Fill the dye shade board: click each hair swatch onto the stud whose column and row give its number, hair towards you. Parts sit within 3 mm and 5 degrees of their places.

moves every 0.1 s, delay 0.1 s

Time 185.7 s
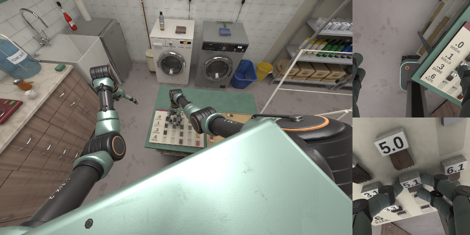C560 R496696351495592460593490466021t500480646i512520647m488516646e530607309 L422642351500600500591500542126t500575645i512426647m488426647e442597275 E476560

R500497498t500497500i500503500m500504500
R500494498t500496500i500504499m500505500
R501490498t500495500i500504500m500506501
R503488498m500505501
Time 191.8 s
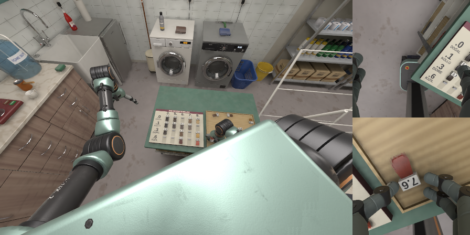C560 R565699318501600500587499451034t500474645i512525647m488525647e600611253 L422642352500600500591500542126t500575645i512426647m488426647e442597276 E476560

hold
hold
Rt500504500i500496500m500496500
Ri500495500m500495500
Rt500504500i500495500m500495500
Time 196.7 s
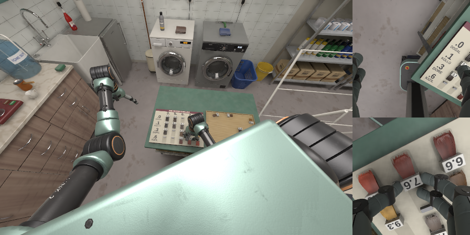C560 R525696323497600494412500547021t500480645i512520647m488515646e560627254 L422642352500600500591500542126t500575645i512426647m488426647e442597276 E476560

R500499499
hold
Ri500497499
Rt500501500i500499500
R500498499t500499500i500501500m500501500
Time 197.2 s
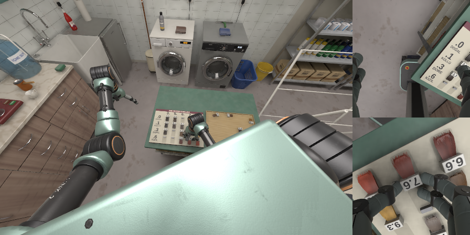C560 R525696323497600494412500547021t500479646i512520647m488516646e560627254 L422642352500600500591500542126t500575645i512426647m488426647e442597276 E476560

Rt500498500i500502500m500502500
R500497499t500496500i500504500m500504500
R500494499t500495500i500505500m500505500
R500491499m500507500
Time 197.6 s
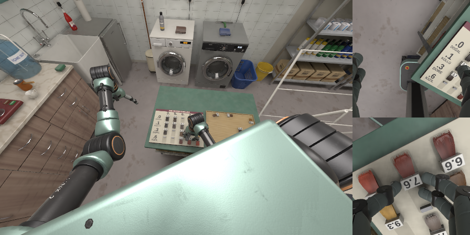C560 R525695323497600494412500547028t500476646i512524648m488519646e560627254 L422642352500600500591500542126t500575645i512426647m488426647e442597276 E476560

R498489499t500498499i500502499
R495489500500500502500i500500499m500504500
R490492502500500504500
R486496503501500505500
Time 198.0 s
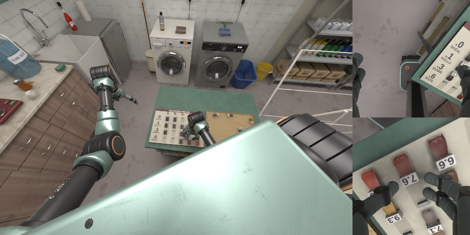C560 R523691323494600494412498547034t500474645i512525647m488524646e559627255 L422642352500600500591500542126t500575645i512426647m488426647e442597276 E476560

R486501503501500505500
R490504502500500504500
R496507500500500502500
R501509499
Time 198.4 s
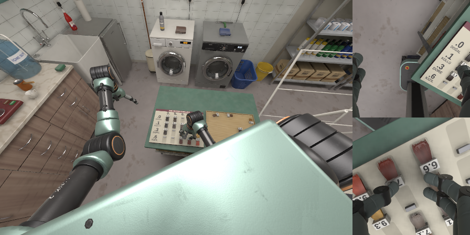C560 R518693324489599494412493547034t500474645i512525647m488524646e558627255 L422642352500600500591500542126t500575645i512426647m488426647e442597276 E476560

R502510498
R502512498t500499501
hold
R501511500t500497503
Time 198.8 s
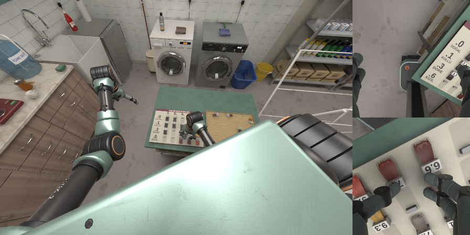C560 R519694326490599495412494547031t500477643i512525647m488524646e558627257 L422642352500600500591500542126t500575645i512426647m488426647e442597277 E476560

Rt500495504
hold
R501510500t500494504
R501504500t500494504
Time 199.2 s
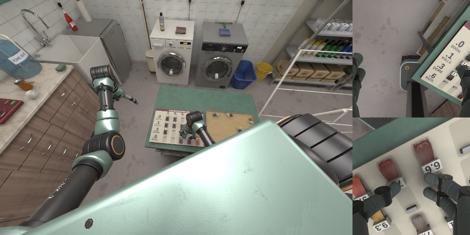C560 R519694326491599495412495547031t500477644i512525647m488524646e557627258 L422643353500600500591500542126t500575645i512426647m488426647e442597277 E476560

R501498500t500493504
R505492502500501502500
R511489505500504501500t500494502
R522487513500510500500t500500499
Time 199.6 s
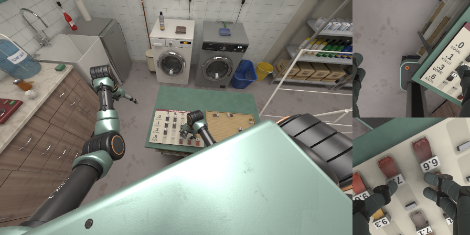C560 R521691326490599494413494549037t500470648i512525647m488524646e560627256 L422643352500600500591500542126t500575645i512426647m488426647e442597275 E476560

R533490521500515498500t500503498
R543492531500521497500
R549494537499524497500
R553495540499526497500t500501499
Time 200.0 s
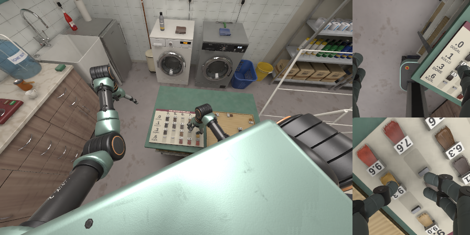C560 R537688338492600496430497571035t500473646i512525647m488524646e576624269 L422642352500600500591500542126t500575645i512426647m488426647e442597276 E476560

R553497539500526497500
R553498539500527497500
R553499539500526497500
R552500538501526497500
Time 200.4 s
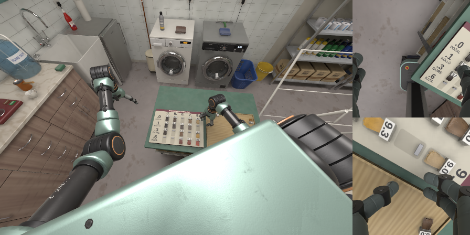C560 R556687353495600497457500590034t500474645i512525647m488524646e587618279 L422642352500600500591500542126t500575645i512426647m488426647e442597275 E476560

R551502538501526497500
R549504536501524497500
R544505532501522497500
R532505523502516497500
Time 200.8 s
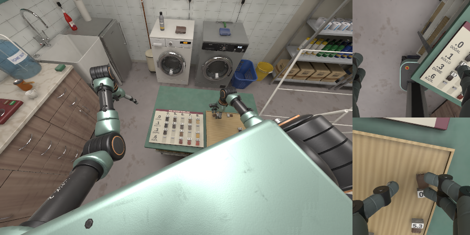C560 R579690370498600499495501600034t500474645i512525647m488524646e591610294 L422642352500600500591500542126t500575645i512426647m488426647e442597275 E476560

R520504514502510498500
R509502505501504499500
hold
hold
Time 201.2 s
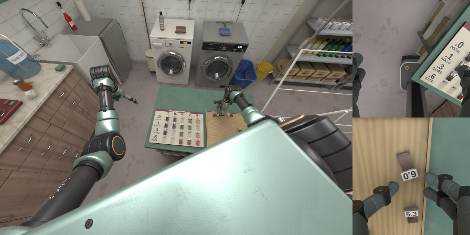C560 R585691375499600500504500600034t500474645i512525647m488524646e590608298 L422642352500600500591500542126t500575645i512426647m488426647e442597275 E476560

hold
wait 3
R499498499
hold
hold
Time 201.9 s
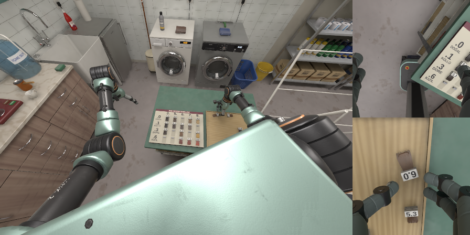C560 R584691375500600501503499600034t500474645i512525647m488524646e590608298 L422642352500600500591500542126t500575645i512426647m488426647e442597275 E476560

R499499498
hold
R499502498500501500500
R500507497
R500510497
R500511498
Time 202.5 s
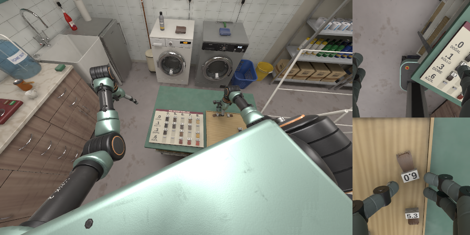C560 R584693374500600500504500600034t500474645i512525647m488524646e588609298 L422642352500600500591500542126t500575645i512426647m488426647e442597275 E476560

R499510499
R499508499
R500504497
R501500495
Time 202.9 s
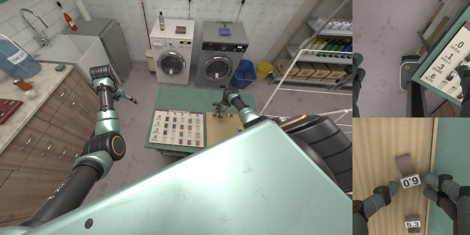C560 R584698374500600500504500600034t500474645i512525647m488524646e586610299 L422642352500600500591500542126t500575645i512426647m488426647e442597275 E476560

R501499492
R501499491
R501499493
R500499497
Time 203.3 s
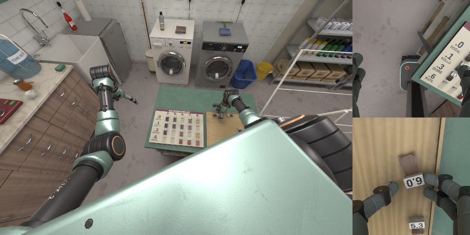C560 R585698372500600500504500600034t500474645i512525647m488524646e588610297 L422642352500600500591500542126t500575645i512426647m488426647e442597275 E476560

R499501500
R499502501
R499502500
hold
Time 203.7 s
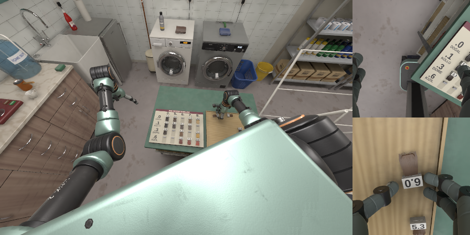C560 R585699372500600500504500600034t500474645i512525647m488524646e587610298 L422643352500600500591500542126t500575645i512426647m488426647e442597275 E476560

hold
R500498498
hold
hold
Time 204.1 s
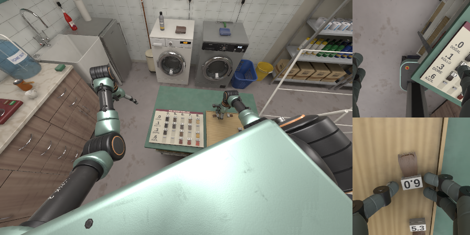C560 R585699372500600500504500600034t500474645i512525647m488524646e587610298 L422642352500600500591500542126t500575645i512426647m488426647e442597275 E476560

Rt500504500i500496500m500497500
Rt500505500i500495500m500496500
Ri500495500
Rt500505500i500495500m500496500
Rt500502500i500498500m500499500
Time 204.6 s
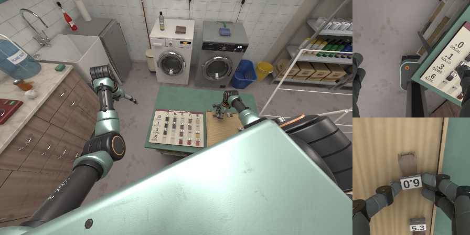C560 R585699372500600500504500600026t500478645i512521647m488521646e587610297 L422642352500600500591500542126t500575645i512426647m488426647e442597275 E476560

Rt500509497i500493498m500494498
R500497499t500515493i500487495m500489496
R500488499t500515494
R499479498i500485495m500493498
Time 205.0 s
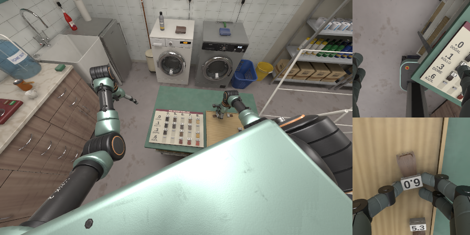C560 R585699372500600500504500600017t500483644i512521647m488514644e588610297 L422642352500600500591500542126t500575645i512426647m488426647e442597275 E476560

R495475498500498500500t500509497m500498500
R488478497500494500500t500507498i500486496m500500501
R473483497500485500500t500506498i500487496m500502501
R457489496500477500500t500506499i500488497
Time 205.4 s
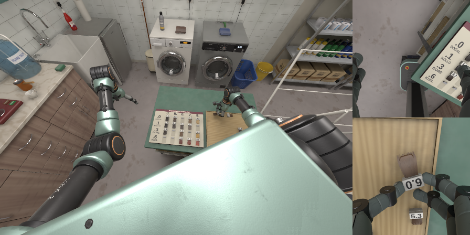C560 R582690372500600501498499600015t500483644i512522647m488510643e591610295 L422642352500600500591500542126t500575645i512426647m488426647e441597275 E476560

R442492495500469500500t500505499i500489497m500503501
R433494494499464500500t500504499i500490497
R429495494499461500500t500504499i500491497m500503501
R430498494499461501500t500503499i500492498m500503501
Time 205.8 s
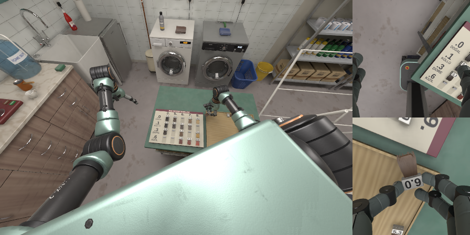C560 R558687370500600500454500589017t500482645i512521647m488512644e576617294 L422642352500600500591500542126t500575645i512426647m488426647e442597275 E476560

R431500494500461501500t500502499
R433502494500462500500i500493498m500502501
R434504494500463500500i500492498
R443506494499468500500t500505498i500492497m500499500
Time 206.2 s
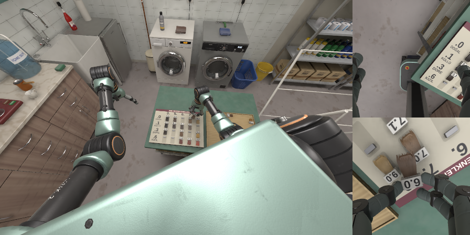C560 R529688368499600499414500551020t500481645i512520647m488515645e554621294 L422642352500600500591500542126t500575645i512426647m488426647e442597275 E476560

R458506495499476500500t500506499i500491498
R473505497500485500500i500491497
R488503498501493500500t500506498
Rt500505498i500492498
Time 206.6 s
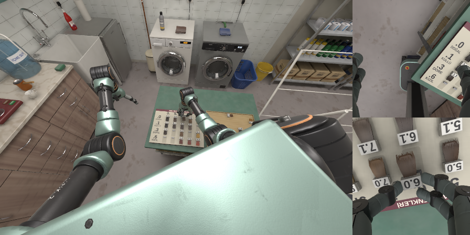C560 R515690366500600498403501524019t500481645i512520647m488514645e545620294 L422643352500600500591500542126t500575645i512426647m488426647e443597275 E476560

Rt500504498i500493498m500501500
Rt500503499i500494498
Rm500502500
Rt500504499i500493498m500501500
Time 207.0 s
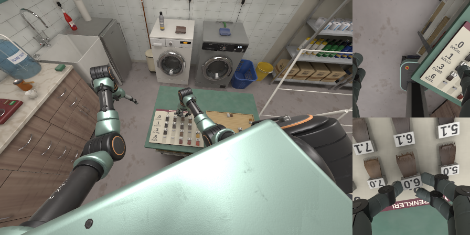C560 R513691366500600498403500522020t500481645i512520647m488515645e544620294 L422642352500600500591500542126t500575645i512426647m488426647e442597275 E476560

R500501499499502501500t500505499i500492498m500499500
R501505500496505503500
R501508501496506503500t500506498
R501509500
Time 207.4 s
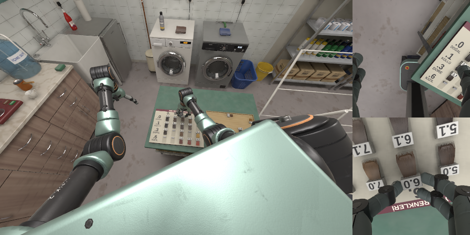C560 R514692367497600495404499527019t500481646i512520647m488515645e545618297 L422642352500600500591500542126t500575645i512426647m488426647e442597275 E476560

R500508499t500505499i500493498m500501500
R500507498t500503499
R499504498i500494498
R500501498t500503499
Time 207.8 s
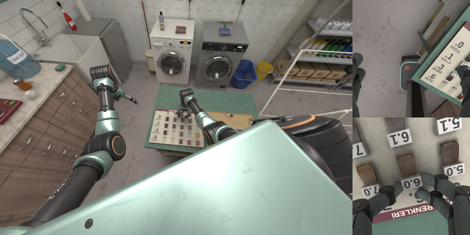C560 R514696367497600494404498529020t500481646i512520647m488515645e544618298 L422642352500600500591500542126t500575645i512426647m488426647e442597275 E476560

Rm500501500
Ri500493498
Rt500504499
R500499499
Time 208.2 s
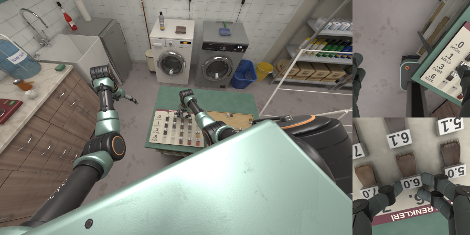C560 R514696367497600494404498528020t500480646i512520647m488516645e544618298 L422642352500600500591500542126t500575645i512426647m488426647e442597275 E476560

Ri500495498m500499500
Rt500501500i500498500m500499500
R500498499t500499500i500501500m500501500
Rt500498500i500502500m500503500
R500497499t500496500i500503500m500505500
R500494498t500495500i500504500m500505500
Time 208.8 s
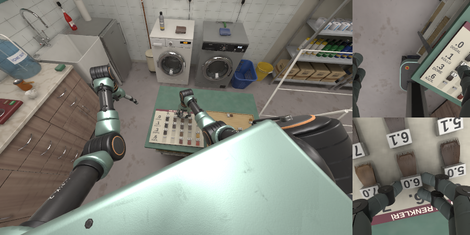C560 R513696367497600494404498528024t500479646i512522647m488517645e544618298 L422642352500600500591500542126t500575645i512426647m488426647e442597275 E476560

R500490498m500506501
R498488499m500505501
R495488499500500501500
R489491499500500503500
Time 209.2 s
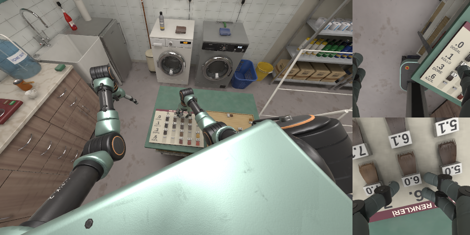C560 R513693367496600494404498528033t500474646i512525647m488523646e544618297 L422642352500600500591500542126t500575645i512426647m488426647e442597275 E476560

R485496500500500504500i500500499
R486500500500500504500m500501500
R489503499500500503500
R495507498
